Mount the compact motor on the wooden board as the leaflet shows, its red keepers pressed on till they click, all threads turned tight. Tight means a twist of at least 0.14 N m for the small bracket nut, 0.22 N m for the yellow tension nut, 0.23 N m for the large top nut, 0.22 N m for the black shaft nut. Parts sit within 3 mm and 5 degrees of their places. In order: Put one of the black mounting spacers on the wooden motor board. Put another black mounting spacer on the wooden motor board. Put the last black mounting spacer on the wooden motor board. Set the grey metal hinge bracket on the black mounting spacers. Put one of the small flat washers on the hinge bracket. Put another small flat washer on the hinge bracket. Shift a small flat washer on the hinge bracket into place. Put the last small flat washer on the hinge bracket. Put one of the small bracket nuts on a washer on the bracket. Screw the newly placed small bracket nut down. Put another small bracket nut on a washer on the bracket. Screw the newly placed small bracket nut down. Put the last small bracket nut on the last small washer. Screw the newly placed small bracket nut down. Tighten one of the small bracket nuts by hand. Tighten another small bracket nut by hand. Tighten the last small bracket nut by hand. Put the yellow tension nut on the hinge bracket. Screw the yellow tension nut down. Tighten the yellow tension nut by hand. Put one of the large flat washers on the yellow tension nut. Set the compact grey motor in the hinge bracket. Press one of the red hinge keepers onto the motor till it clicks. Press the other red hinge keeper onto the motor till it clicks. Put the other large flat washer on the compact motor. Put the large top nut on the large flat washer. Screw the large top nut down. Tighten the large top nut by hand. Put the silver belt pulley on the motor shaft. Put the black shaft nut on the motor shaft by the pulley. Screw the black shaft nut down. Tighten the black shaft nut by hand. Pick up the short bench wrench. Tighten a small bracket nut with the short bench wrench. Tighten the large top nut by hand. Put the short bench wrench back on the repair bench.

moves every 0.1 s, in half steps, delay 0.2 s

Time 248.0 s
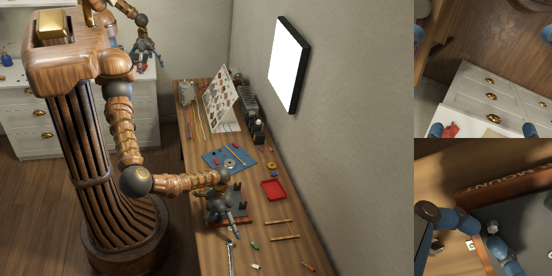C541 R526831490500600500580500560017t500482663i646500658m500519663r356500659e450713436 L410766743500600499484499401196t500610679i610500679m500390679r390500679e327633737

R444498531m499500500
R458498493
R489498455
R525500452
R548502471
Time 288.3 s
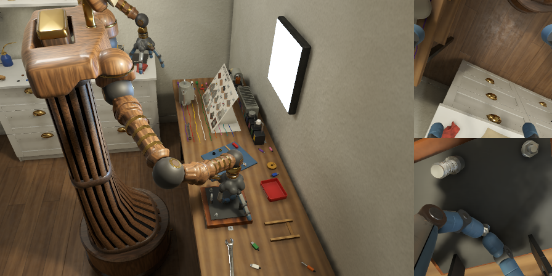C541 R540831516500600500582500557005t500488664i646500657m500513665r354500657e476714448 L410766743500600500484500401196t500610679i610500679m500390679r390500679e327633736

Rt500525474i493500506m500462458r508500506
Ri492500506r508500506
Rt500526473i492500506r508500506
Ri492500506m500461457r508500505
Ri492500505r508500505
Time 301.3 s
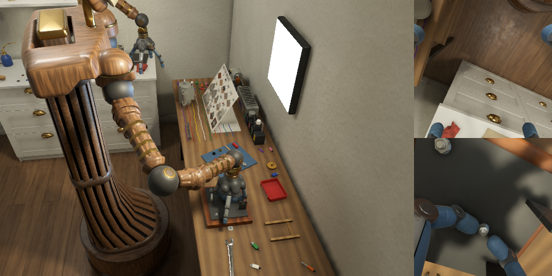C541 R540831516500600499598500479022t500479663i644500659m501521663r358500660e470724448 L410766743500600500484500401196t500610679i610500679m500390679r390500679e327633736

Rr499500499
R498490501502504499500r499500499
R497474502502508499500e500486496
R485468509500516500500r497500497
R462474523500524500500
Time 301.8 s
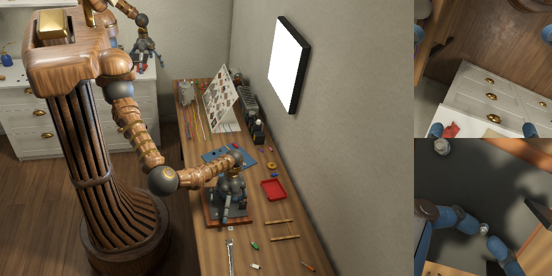C541 R539828516500600500597500477021t500480663i646500658m500521663r356500659e470723447 L410766743500600500484500401196t500610679i610500679m500390679r390500679e327633736

R439480539500532500500
R425484550500536500500r497500497
R424488553500536500500e481528500
R429490548501534502500e482530501
R447504537501530502500e484534505
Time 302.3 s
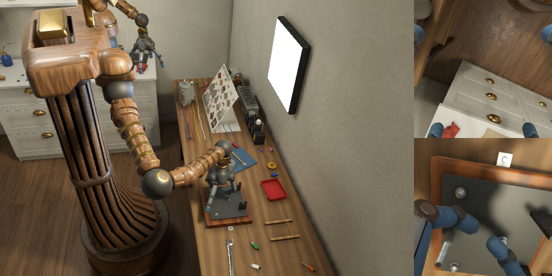C541 R524823527501600500586499449021t500480663i646500658m500521663r356500660e464727446 L410766743500600500484500401196t500610679i610500679m500390679r390500679e327633737

R472528519501522502500e489536509
R490538506501514502500e494530509
R497536499e497520507
R499524498
hold
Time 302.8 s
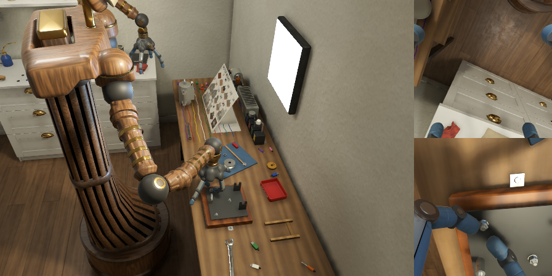C541 R517830532500600500575500434021t500480663i646500658m500521663r356500660e461735447 L410766743500600500484500401196t500610679i610500679m500390679r390500679e327633736

R497500499
hold
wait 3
R501500497
hold
hold
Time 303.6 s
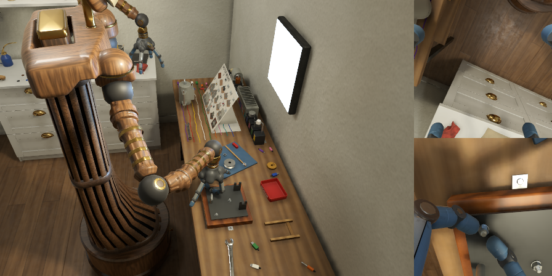C541 R517831532500600500575501434021t500480663i646500658m500521663r356500660e461736448 L410766743500600500484500401196t500610679i610500679m500390679r390500679e327633736

hold
R497498499499496498500
R497498499499492498500
R498498501500486500500
R498498501500484500500
R497498499500486500500
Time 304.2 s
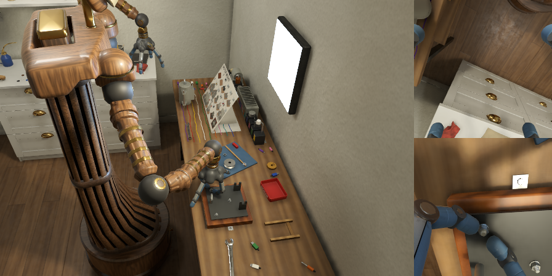C541 R517831532500600500577500436021t500480663i646500658m500521663r356500660e461735447 L410766743500600500484500401196t500610679i610500679m500390679r390500679e327633736

R497498499500490500500
hold
hold
R499500498t500503500m500497500r498500498
Rt500505500m500494500
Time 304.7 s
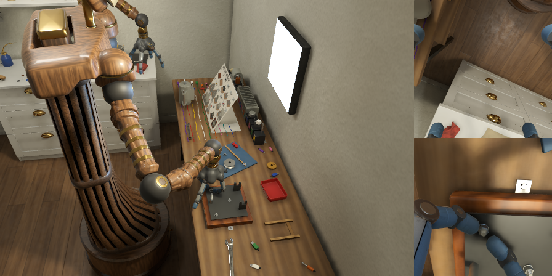C541 R517831532500600500584500445021t500480663i646500658m500521663r356500660e463733447 L410766743500600500484500401196t500610679i610500679m500390679r390500679e327633736

Rt500505500
Rt500505500m500494499r497500497
Rt500505500m500494499
Rt500505500m500494500
Rt500500499m500498500
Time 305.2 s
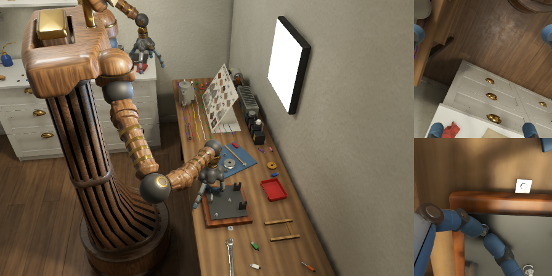C541 R517831532500600500584500445008t500486663i646500658m500514663r358500661e463734447 L410766743500600500484500401196t500610679i610500679m500390679r390500679e327633736

Rt500510491i498500501m500485487r498500498
Rt500519482i495500504m500472472r501500501
Rt500526474i492500506m500464458r505500504
Ri492500506r507500505
Rt500526475i492500506m500463458r508500506
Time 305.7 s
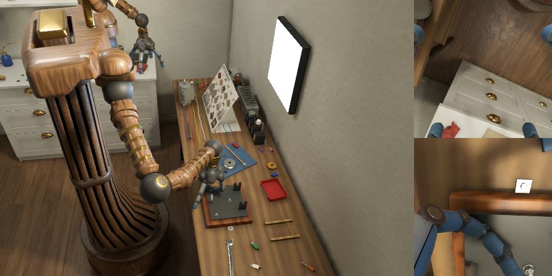C541 R517831532500600500583500445006t500487663i641500662m500512664r361500663e463734447 L410766743500600500484500401196t500610679i610500679m500390679r390500679e327633736

Ri492500505r508500505
Ri492500505r508500505
Rt500526474i492500505m500463457
Ri492500505r507500504
Ri492500505r506500503
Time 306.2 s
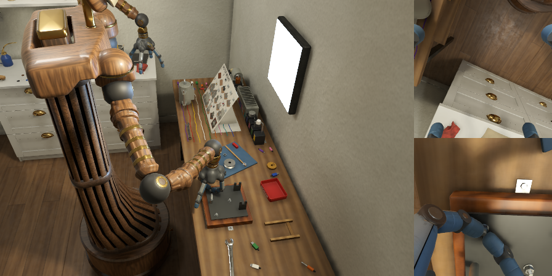C541 R517831532500600500583500445005t500488664i628500670m500513664r373500672e463734447 L410766743500600500484500401196t500610679i610500679m500390679r390500679e327633736

Ri491500504r505500503
Ri493500504r504500502
hold
hold
R499500498500504500500i498500501r502500501
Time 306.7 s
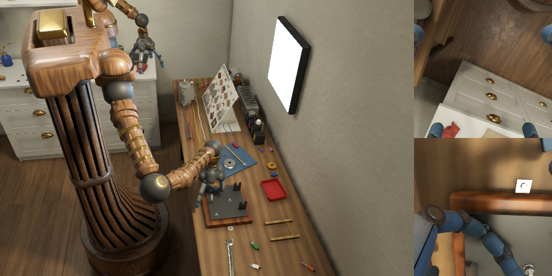C541 R517831532500600500583500445005t500488664i618500677m500513664r380500676e463734447 L410766743500600500484500401196t500610679i610500679m500390679r390500679e327633736

R499500498500510500500
R499500498500514500500
R499500498500514500500
R500500500502514499500
R500500500502514499500
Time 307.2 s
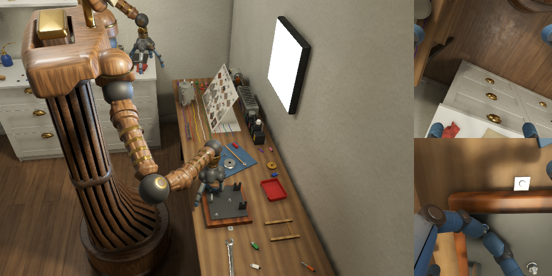C541 R517831532500600500578500438005t500488664i616500677m500513664r382500676e462735448 L410766743500600500484500401196t500610679i610500679m500390679r390500679e327633736

R499500498499514498500
R499500498499514498500
R499500498500514500500e499506503
R500500500500516500500
R500500500500516500500
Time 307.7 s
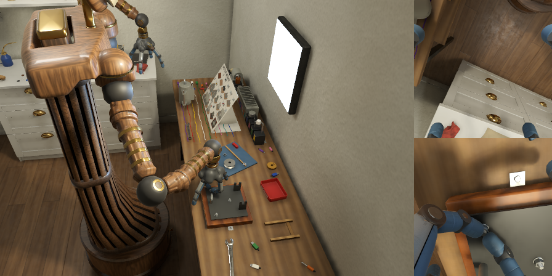C541 R517831532501600500571500429005t500488664i616500677m500513664r382500677e460738448 L410766743500600500484500401196t500610679i610500679m500390679r390500679e327633736

R499500498500514500500
R499500498500514500500t500526475m499462456r501500500
R499500498500514500500
R499500498500514500500
R499500498500516500500r501500500
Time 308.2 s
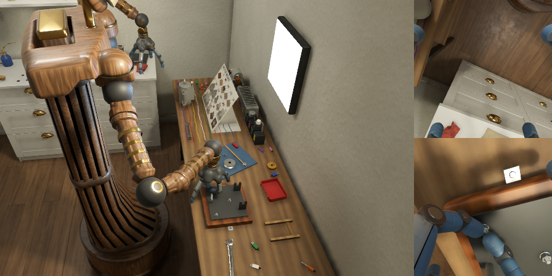C541 R516831532500600500560500420005t500488664i616500677m500513664r383500677e458741448 L410766743500600500484500401196t500610679i610500679m500390679r390500679e327633736

R499500498500516500500
R499500498500514500500
R499500498500514500500
R499500498499514498500
R499500498499510498500
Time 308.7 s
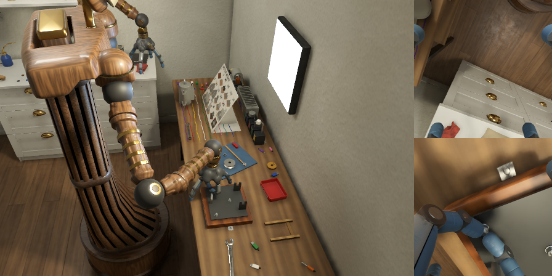C541 R516831532500600500549500413005t500488664i616500677m501513664r384500677e456744449 L410766743500600500484500401196t500610679i610500679m500390679r390500679e327633736

hold
hold
hold
Rt500514489m499477480
Rt500500501m500499500
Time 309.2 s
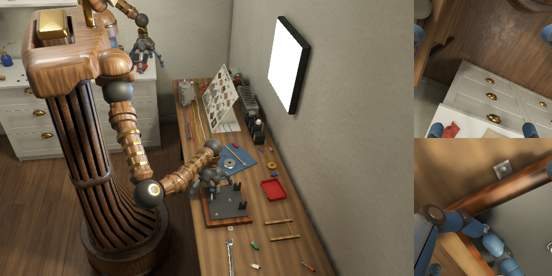C541 R516831532500600500545499411005t500488664i616500677m500513664r384500677e456745450 L410766743500600500484500401196t500610679i610500679m500390679r390500679e327633736

Rt500499500m500501500
Rt500498500m500502500
Rt500497499m500503500
Rt500497499m500504500
Rt500493499i513500493m500507499r487500494
Rt500495500i517500491r480500489
Rt500497500i517500490r481500488
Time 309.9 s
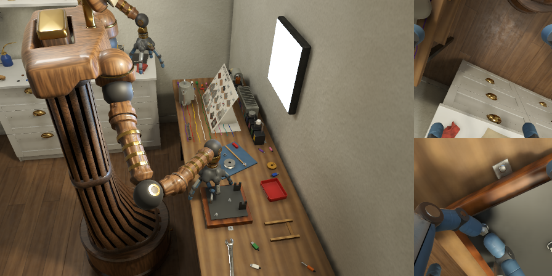C541 R517831532500600499545499411015t500482663i618500676m500517664r381500676e456745450 L410766743500600500484500401196t500610679i610500679m500390679r390500679e327633736

Ri515500490m500501500r486500490
Ri511500491r488500491
Ri510500492
Ri507500494r495500496
hold
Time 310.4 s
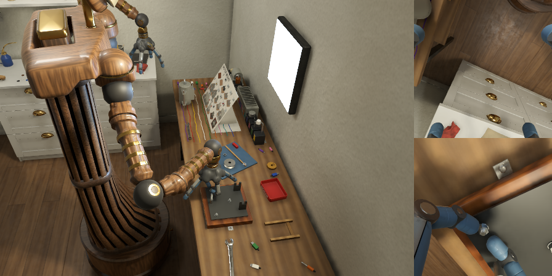C541 R517831532500600499545499411021t500480663i642500661m500520663r356500659e456745450 L410766743500600500484500401196t500610679i610500679m500390679r390500679e327633736

hold
R500500500502494499500
R500500500502488499500e510484497
R499498498501480502500i502500498
R499498498501474502500
R499500498500474500500
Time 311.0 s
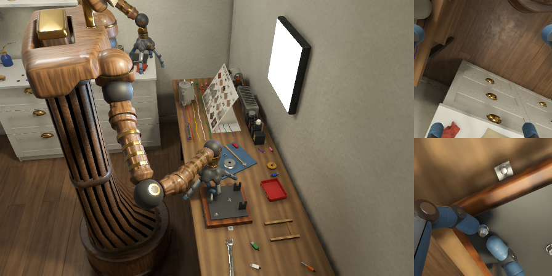C541 R517831532500600500551500414021t500480663i644500659m500520663r354500658e457742449 L410766743500600500484500401196t500610679i610500679m500390679r390500679e327633736

R497500499500474500500
R497498499500480500500
R498498501500486500500
hold
hold
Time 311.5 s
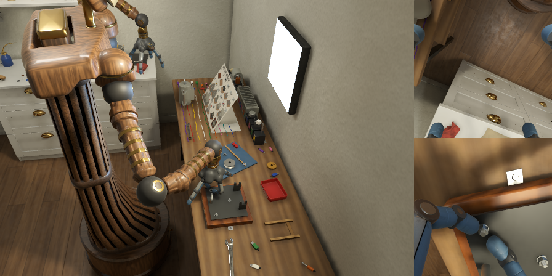C541 R517831532500600500569500427021t500480663i644500659m500520663r354500658e460738448 L410766743500600500484500401196t500610679i610500679m500390679r390500679e327633736

Rt500503500i502500498m500497500
Rt500505500m500494500
Rt500505500
Rt500505500m500494500
Rt500505500m500494500
